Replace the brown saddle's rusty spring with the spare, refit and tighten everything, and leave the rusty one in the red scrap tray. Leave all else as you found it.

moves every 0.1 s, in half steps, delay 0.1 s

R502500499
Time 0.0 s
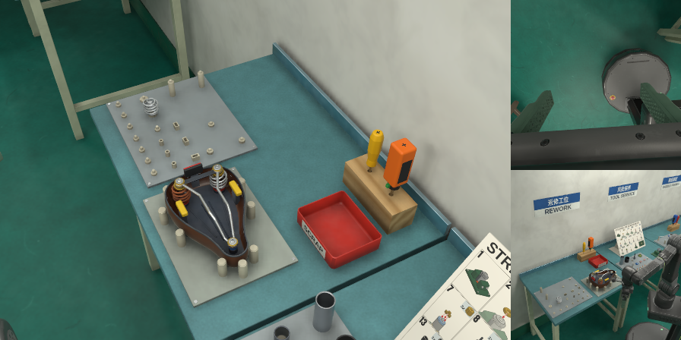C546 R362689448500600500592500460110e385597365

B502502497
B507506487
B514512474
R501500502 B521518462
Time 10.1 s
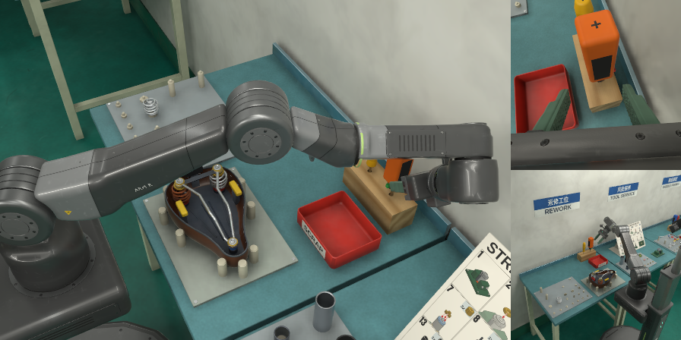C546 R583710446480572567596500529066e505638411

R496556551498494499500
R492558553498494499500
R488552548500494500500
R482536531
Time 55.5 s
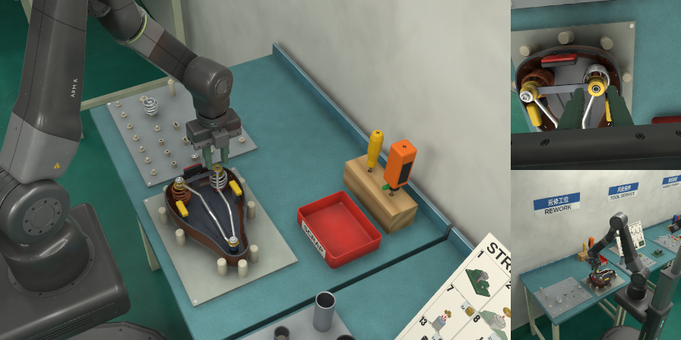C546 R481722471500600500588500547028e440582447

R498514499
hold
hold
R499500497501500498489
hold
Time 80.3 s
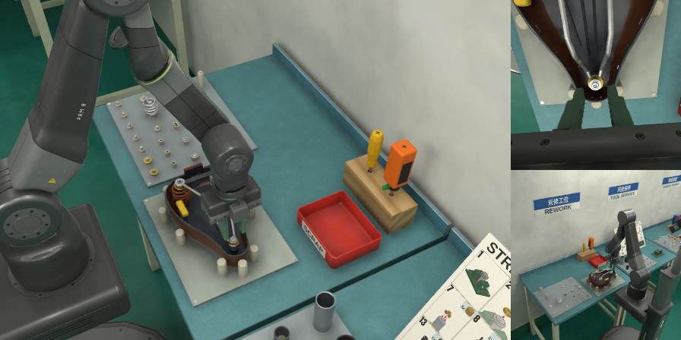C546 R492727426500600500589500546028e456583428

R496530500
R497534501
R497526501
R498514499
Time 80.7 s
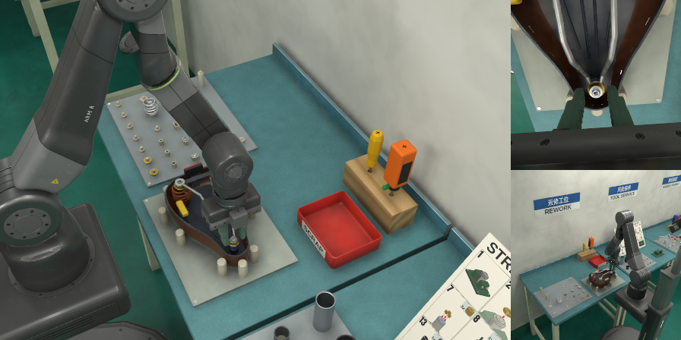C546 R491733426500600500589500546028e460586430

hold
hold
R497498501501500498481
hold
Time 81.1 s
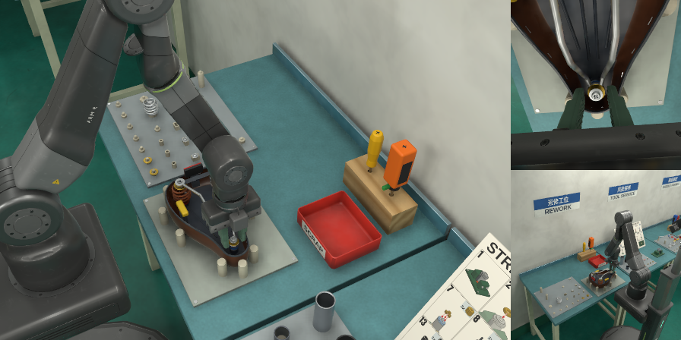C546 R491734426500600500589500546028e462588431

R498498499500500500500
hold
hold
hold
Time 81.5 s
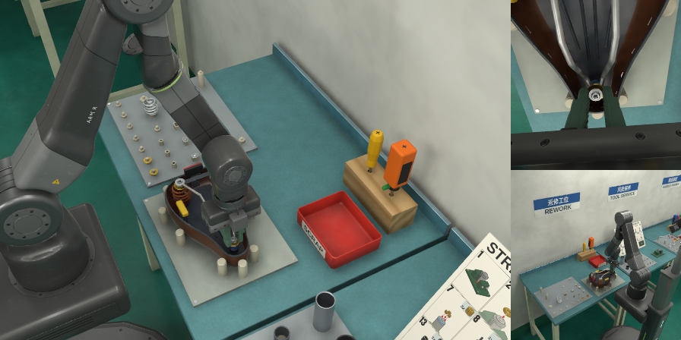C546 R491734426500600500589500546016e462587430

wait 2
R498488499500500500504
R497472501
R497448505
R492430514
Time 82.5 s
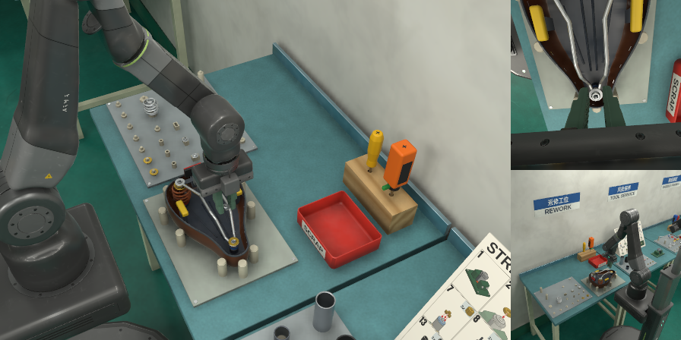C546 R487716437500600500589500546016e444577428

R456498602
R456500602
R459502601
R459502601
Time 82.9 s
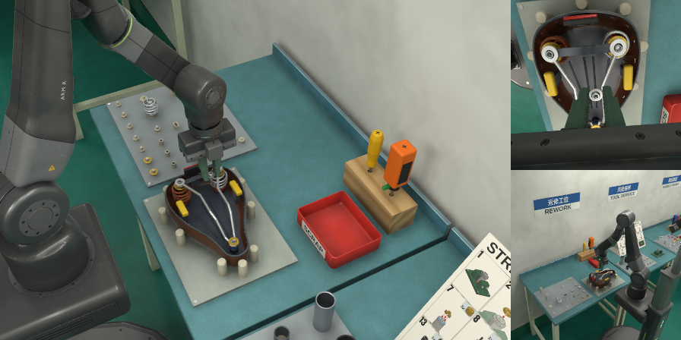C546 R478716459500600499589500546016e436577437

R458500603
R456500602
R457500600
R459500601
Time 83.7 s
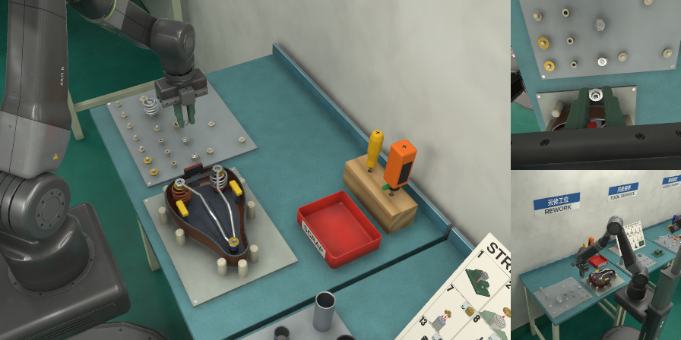C546 R460716504500600499589500546016e425583457

R460504599
R459512597
R463534587
R467556576
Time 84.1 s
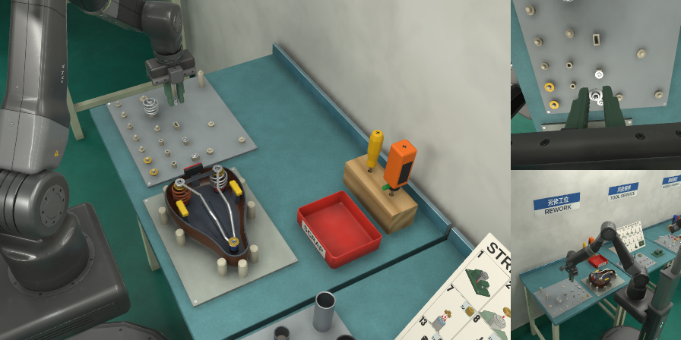C546 R451718526500600500589500546016e421590469

R477576554
R486584531
R495570513
R499544502
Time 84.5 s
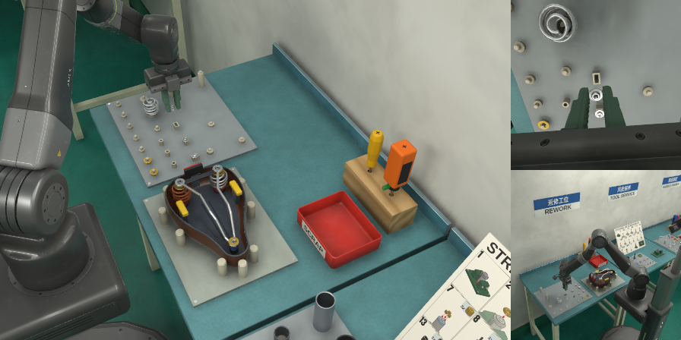C546 R446735536500600499589500546016e419603483

R499520497
hold
hold
hold
R501512494
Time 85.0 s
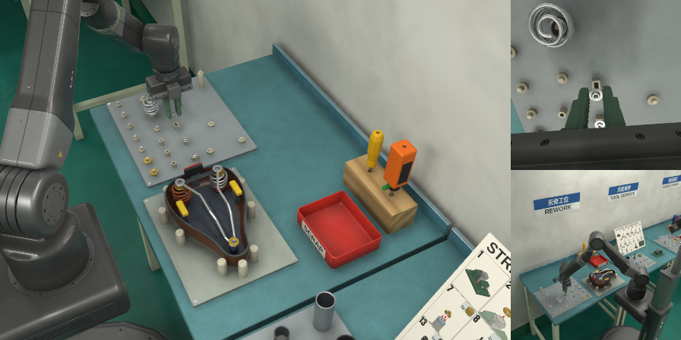C546 R446739537500600500589500546016e420607486

R504526489
R503530490
R500524496
R501518498
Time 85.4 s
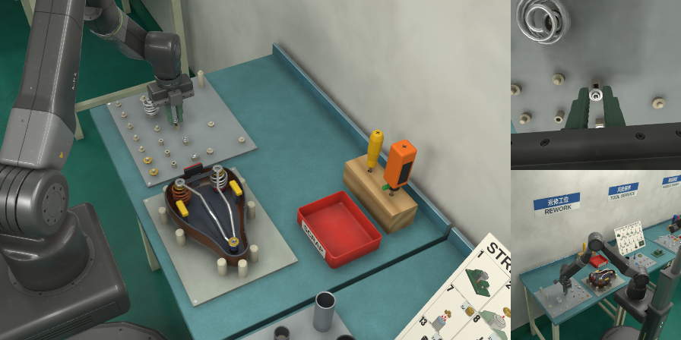C546 R447744535500600500589500546016e421609488

R501514498
hold
hold
hold
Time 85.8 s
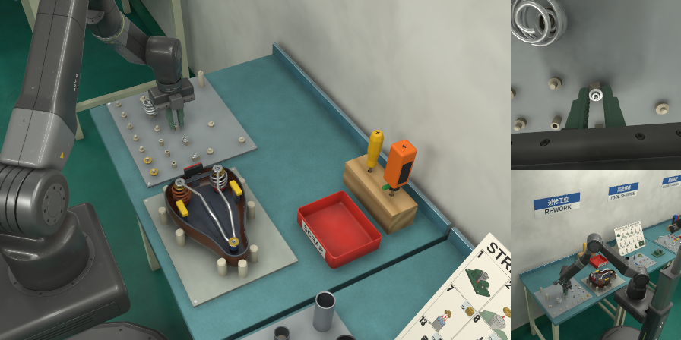C546 R447747535500600500589500546016e421612490

hold
R499498497500500500512
hold
hold
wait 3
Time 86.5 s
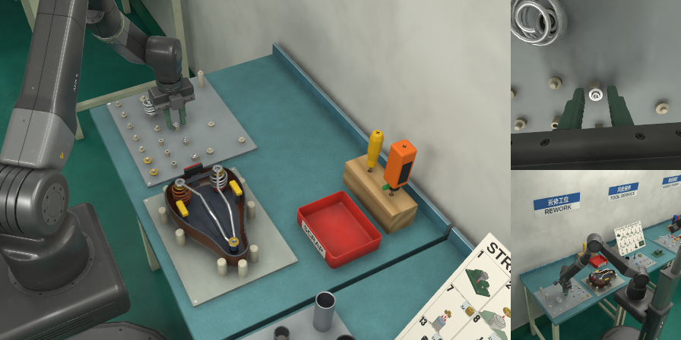C546 R447747535500600500589500546028e421612490

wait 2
R498482499
R499462497
R501434491
R506414482
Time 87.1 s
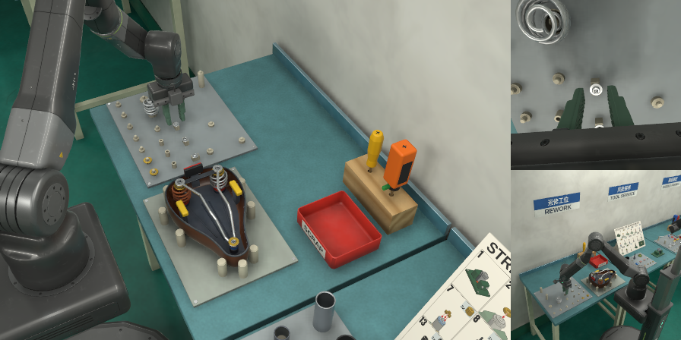C546 R447742535500600500589500546028e421609488

R513408466
R519414448
R526432429
R534450415
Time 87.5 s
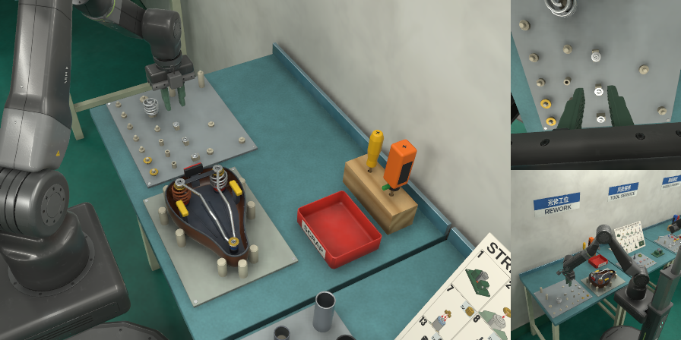C546 R450723527500600500589500546028e421596476

R537472406
R539488402
R538496400
R538498400
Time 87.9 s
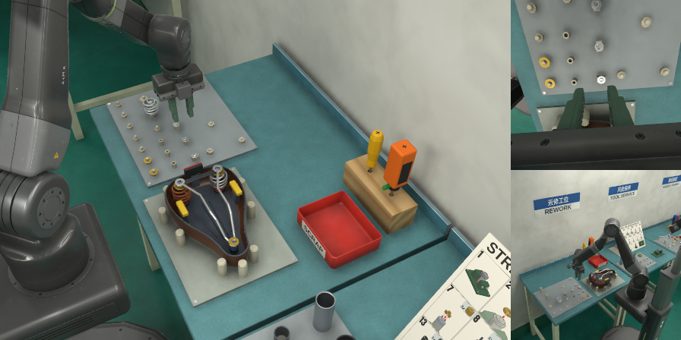C546 R459718507500600500589500546028e424586463

R540498401
R540498401
R538500400
R538498400
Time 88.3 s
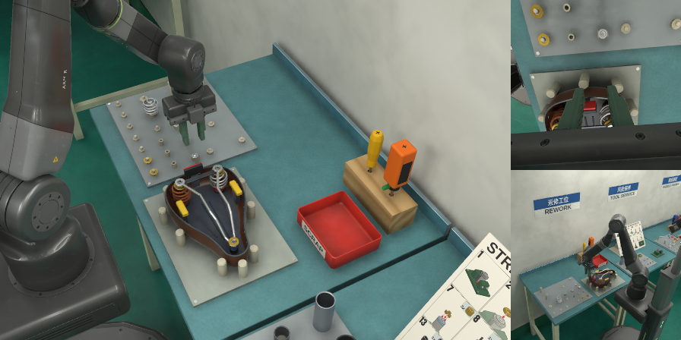C546 R467718485500600500589500546028e430582453

R540498401
R540498401
R540500401
R539500402
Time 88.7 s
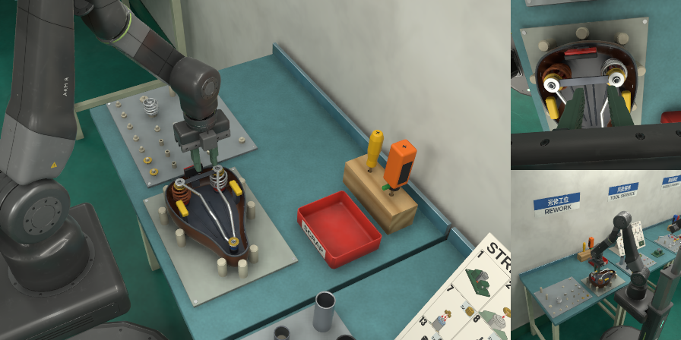C546 R476718464500600500589500546028e435579443

R537500401498498499500
R540500401
R540500401
R538504404
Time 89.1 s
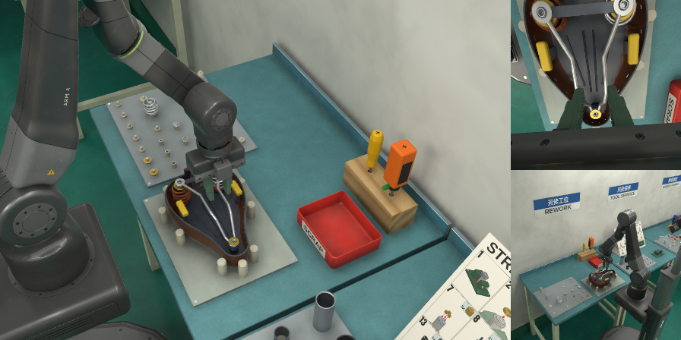C546 R485718442500600500588500547028e442578433

R532524419
R526544436
R516546465
R505538487
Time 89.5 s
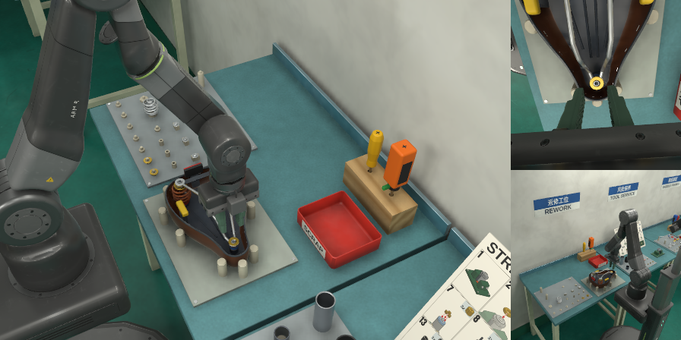C546 R491724426500600500588500547028e452580427

R498520499
hold
hold
hold
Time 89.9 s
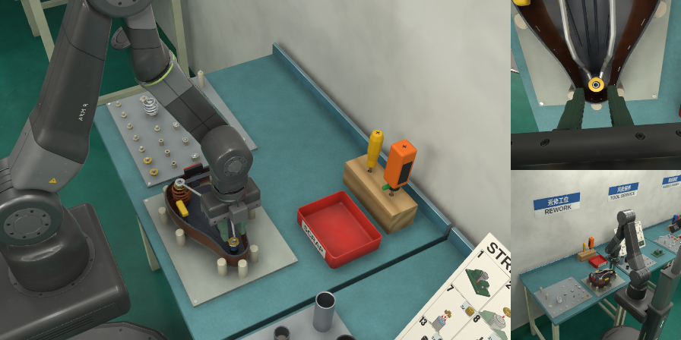C546 R491728426500600500588500547028e457584428

R502516497
R504530493
R503534495
R499526497
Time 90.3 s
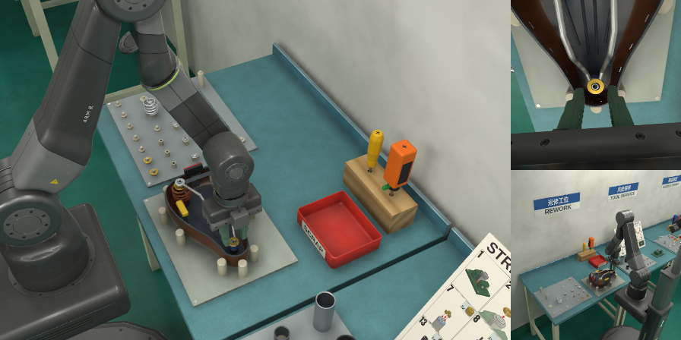C546 R492732425500600500588500547028e460586429

R498514499
R498504499
hold
hold
R498498499500500500489
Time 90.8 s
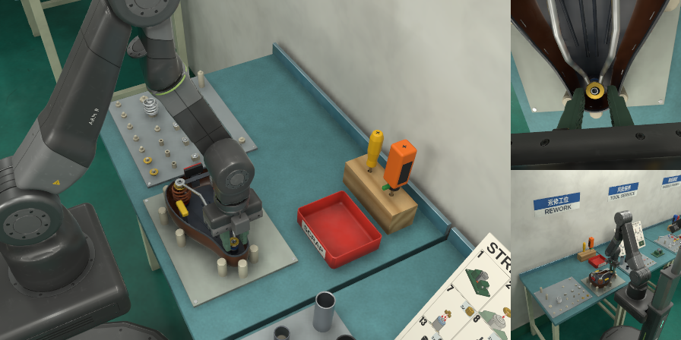C546 R492735425500600500588500547028e464589430

hold
hold
hold
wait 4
R500500500500488500500
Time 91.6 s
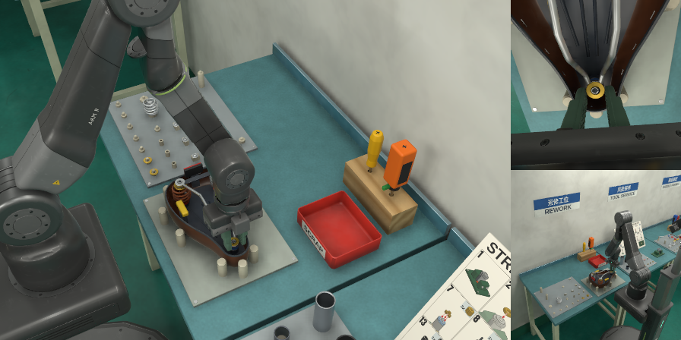C546 R492735425500600500588500547023e464589430

R500500500500474500500
R500500500501468498500
R499500502501468498500
R499500502500470500500
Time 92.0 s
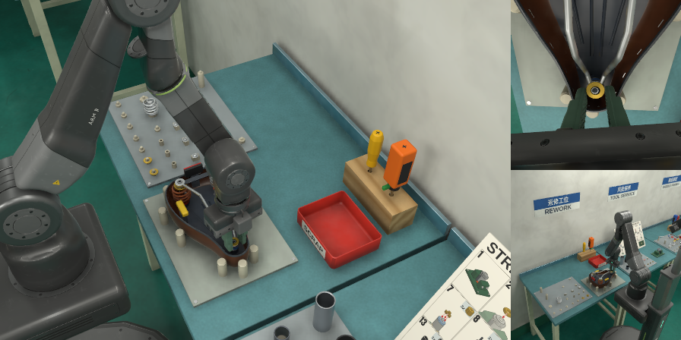C546 R492735425500600500580500560023e464589430

R500500500500472500500
R500498500500482500500
hold
R498488499
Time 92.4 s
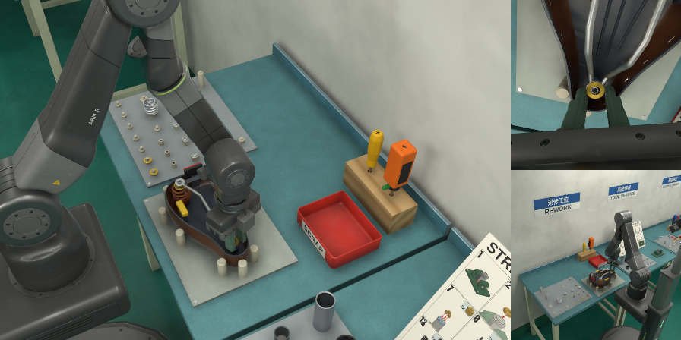C546 R493735425500600500567500574022e464589430

R497472501
R492446505
R485428514
R468432539
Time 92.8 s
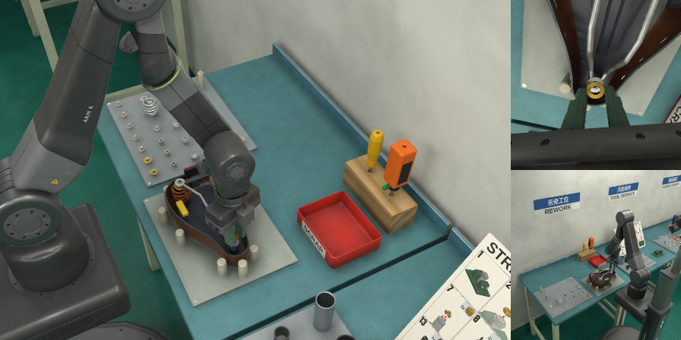C546 R492729426500600500567500574022e458584428

R451448564
R440472578
R435490582
R433500586
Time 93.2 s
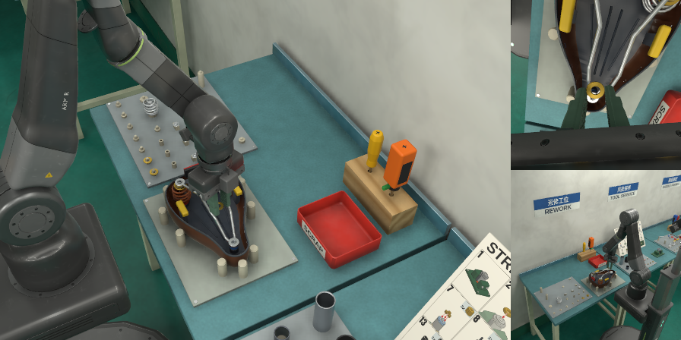C546 R483718438501600499567500574022e442577430

R432500588
R433500586
R433500586
R433502586
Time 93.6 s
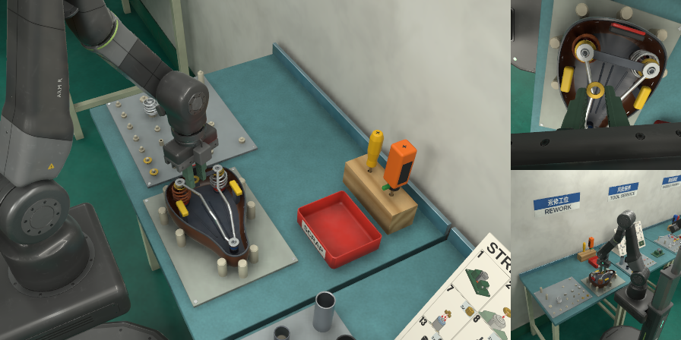C546 R469718457501600499567500574022e432576438

R433502586
R435500587
R435500587
R434500589
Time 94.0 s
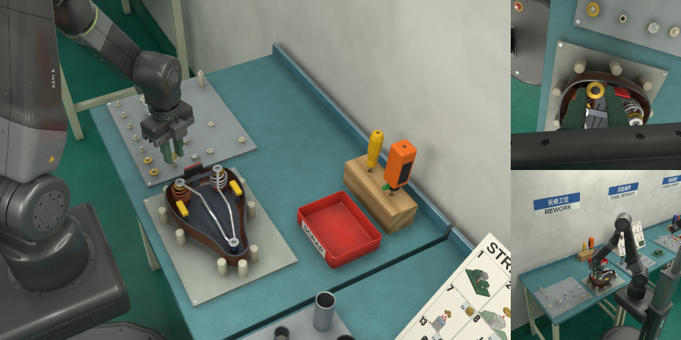C546 R454718475501600499567500574022e423577446

R433500586
R433502586
R436506585
R438520582
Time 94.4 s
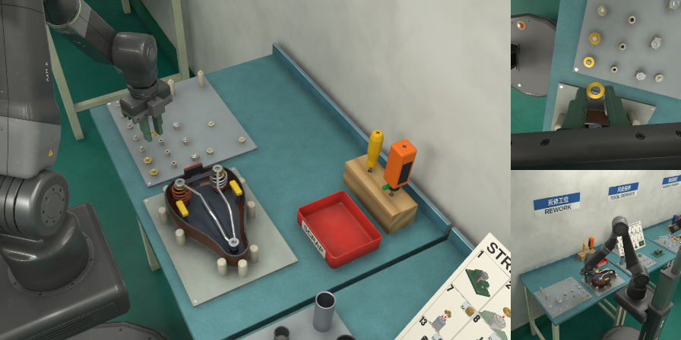C546 R440718494501600499567500574022e414580454

R445540574
R459564555
R475578534
R488566516
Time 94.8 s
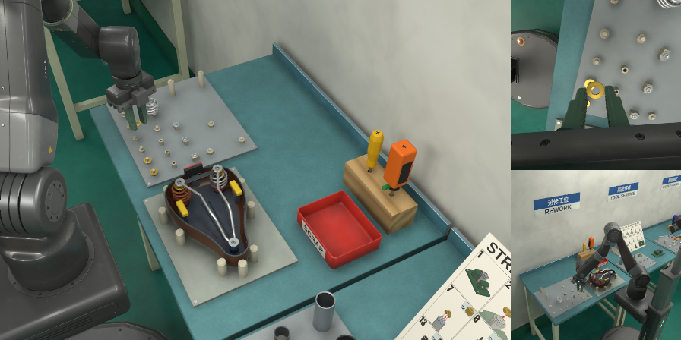C546 R428726510501600499567500574022e408588468

R495544504
R499522497
hold
hold
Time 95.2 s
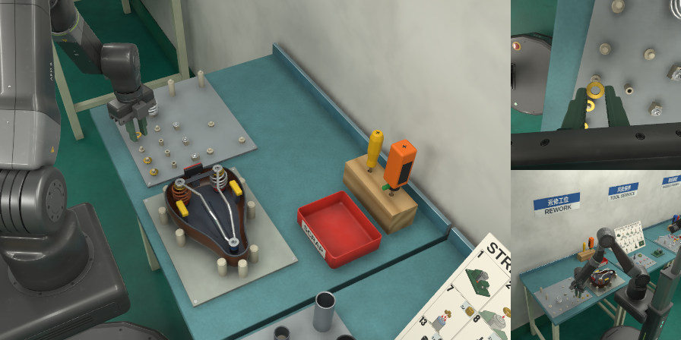C546 R427737512500600500567500574022e408595477

hold
R503510495
R506524494
R506534494
R504536493
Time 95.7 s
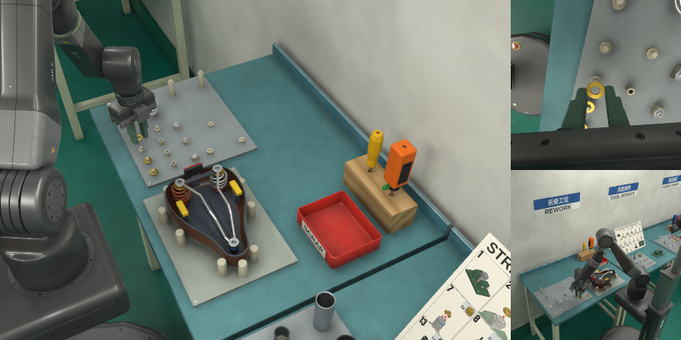C546 R427740512500600500567500574022e409597478

R503530495
R502520497
R501514498
R501510498
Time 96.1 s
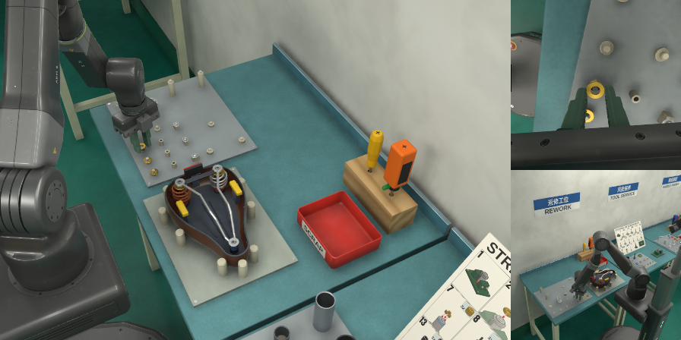C546 R428746511500600500567500574022e409601483

R499506497
hold
hold
hold
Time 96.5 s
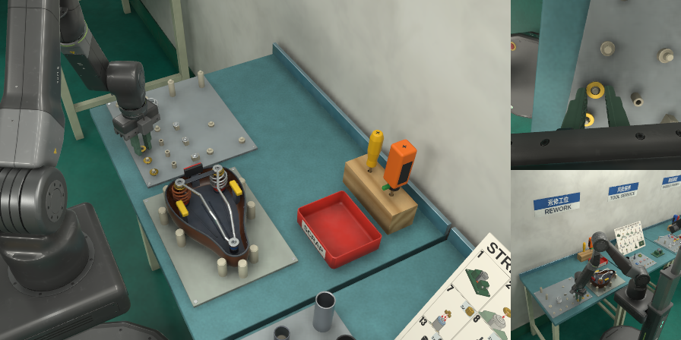C546 R428748511500600500567500574022e409603484

R501498498500500500510
R501498498500500500506
hold
hold
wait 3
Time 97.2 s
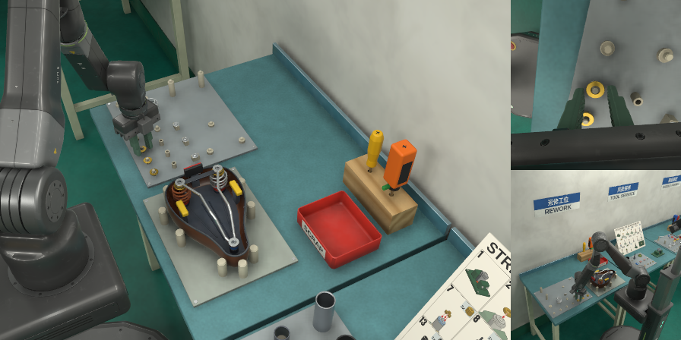C546 R428748511500600500567500574028e410603484

hold
R498484499
R501464498
R503440495
R506420490
R515410483500504500500
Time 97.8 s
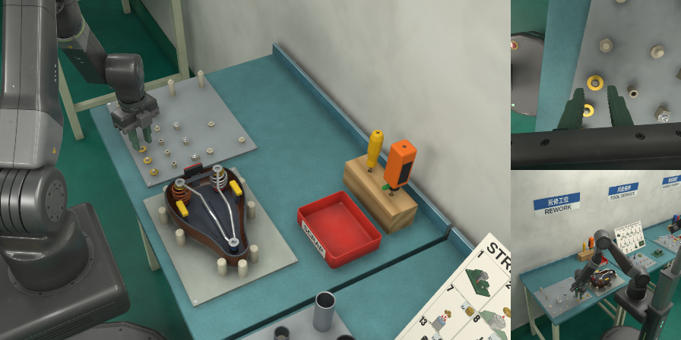C546 R428741511500600500567500574028e409597479

R524408475500506500500
R535418460500508500500
R548430447500512500538
R557448439500514500500
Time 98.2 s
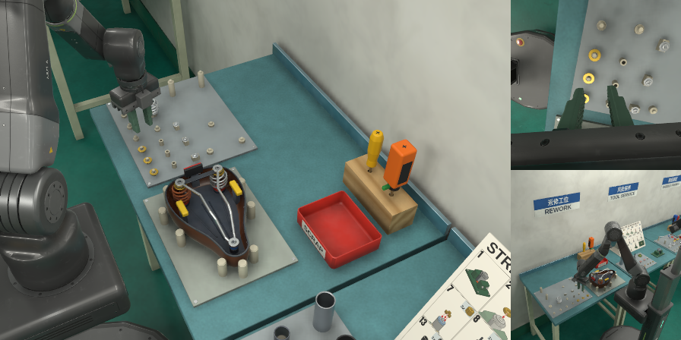C546 R433722506500600500570500572028e411584462

R563466433500514500500
R566482427500516500500
R569490427500516500500
R570496425498516499500
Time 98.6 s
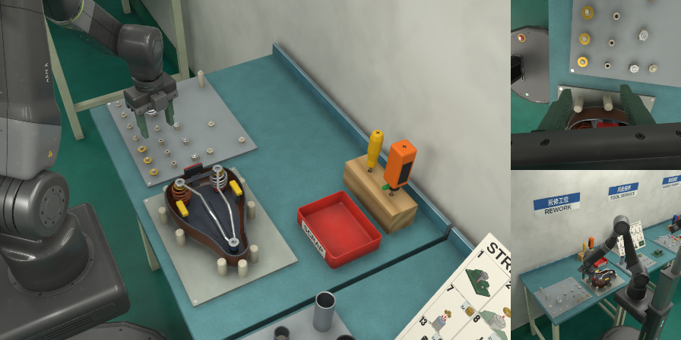C546 R446714492500600501577500563066e417578449

R570498425498516499500
R567500426500516500500
R564500431500516500500
R550500446499512497500
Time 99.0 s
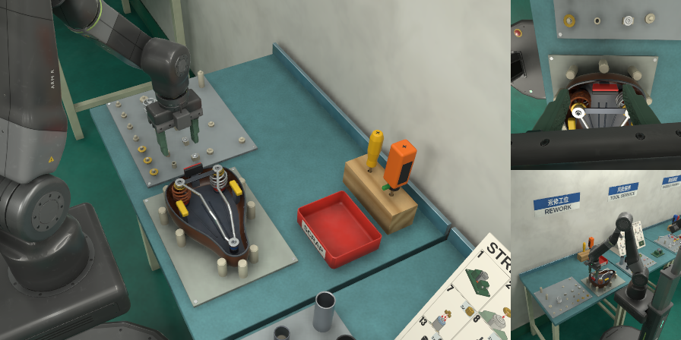C546 R461713476499600500584500553066e425576443

R533498464499508497500
R516498481
hold
hold
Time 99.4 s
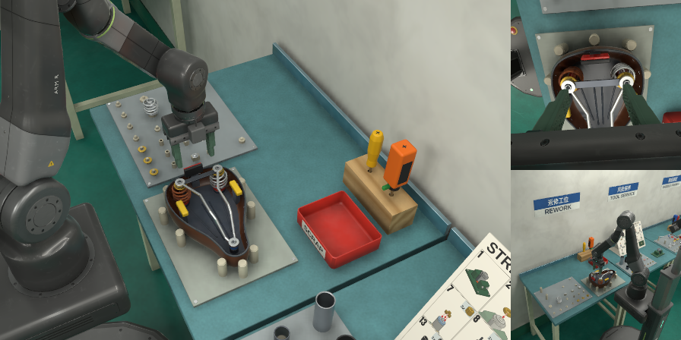C546 R469713467500600501588500548066e429576439

hold
R505504487
R515510471
R527516451
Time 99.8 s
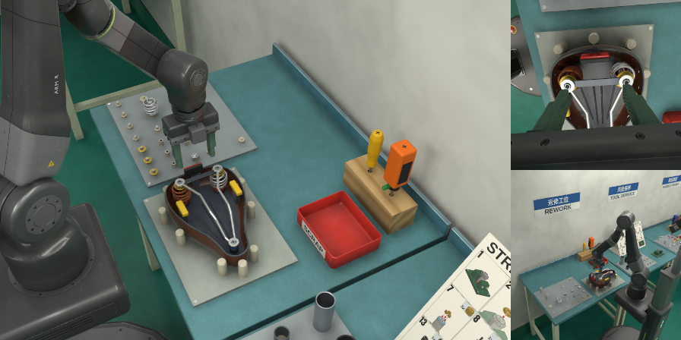C546 R470714465500600500588500548066e431576439

R534522434500502500500
R539528426
R536534431
R523544453
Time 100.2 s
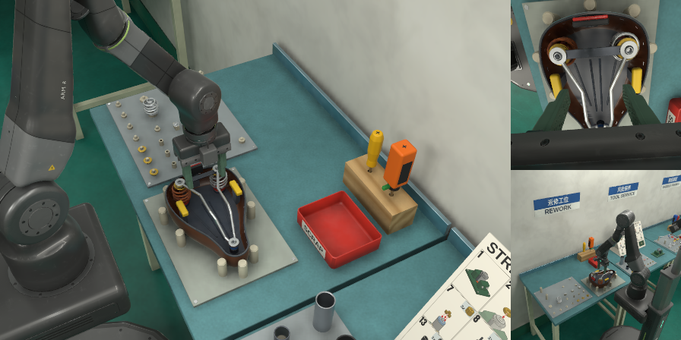C546 R477718454500600500588500547066e438578437

R510554478
R502546492
R499530497
R498512499
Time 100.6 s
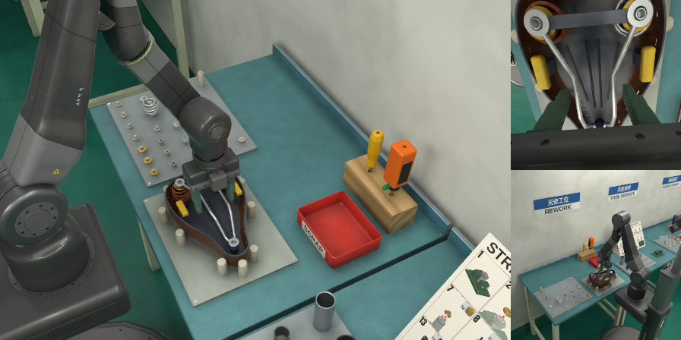C546 R481729447500600500588500547066e448583441

hold
hold
R498498499500500500460
R498500499500500500460
R498500499500500500460
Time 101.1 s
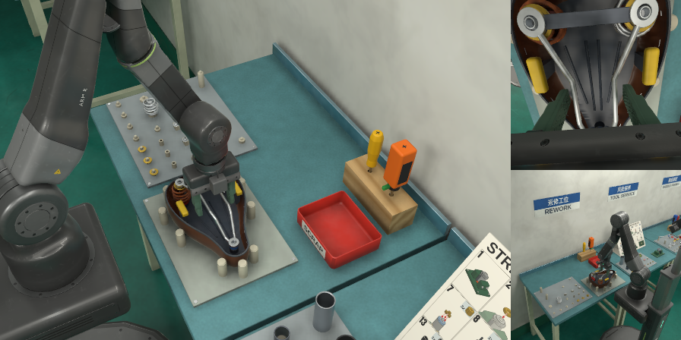C546 R480730447500600500588500547066e449584442

hold
R498498499500500500460
R498498499500500500490
R498498499500500500490
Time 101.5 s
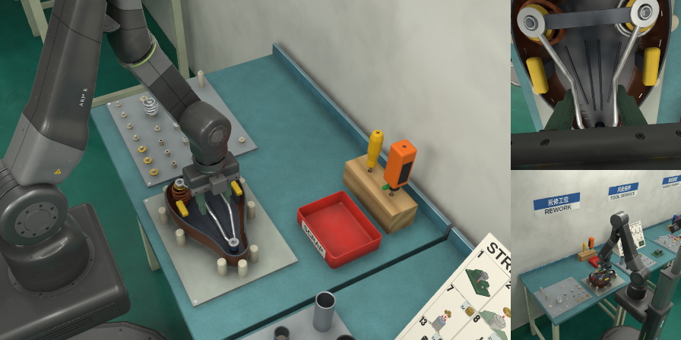C546 R480730447500600500588500547048e450585442

R498498499500500500490
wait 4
R500496500
R500492500
R498488499
R498486499
hold
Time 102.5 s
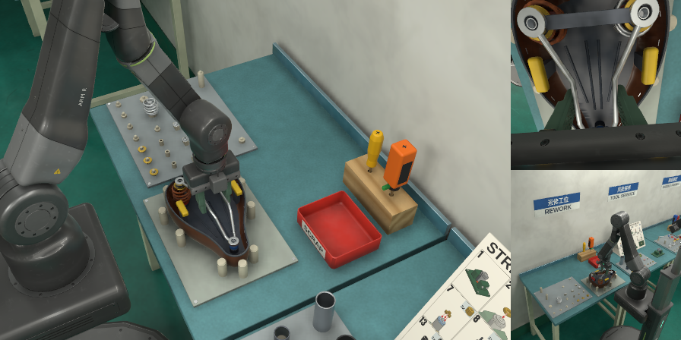C546 R480729447500600500588500547048e448583441

R499494502
R497496505
R494494506
R495490504
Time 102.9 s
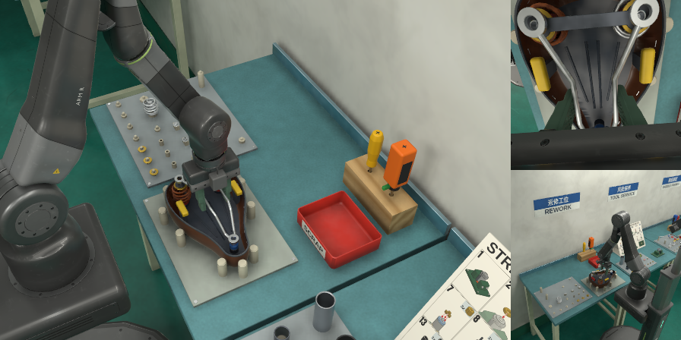C546 R480728448500600500588500547048e447583441

R495484504
R496472502
R497460505
R496446526
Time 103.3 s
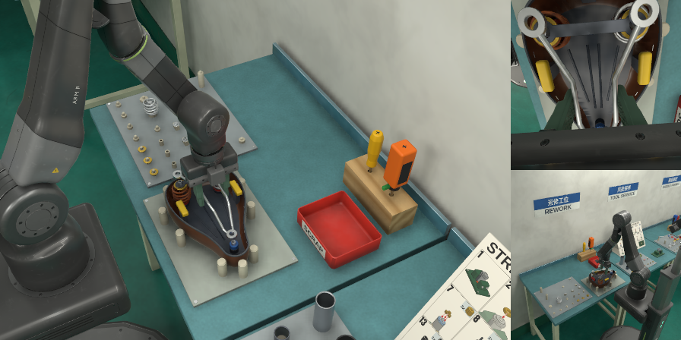C546 R480725449500600500588500547048e444581439

R493438552
R488456579
R488482600
R487498608
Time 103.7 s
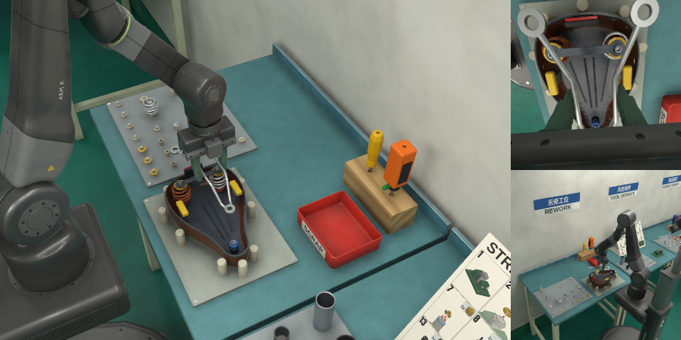C546 R478714459500600500588500547048e435576437

R487498608
R485498607502502501500
R487498608
R488500607
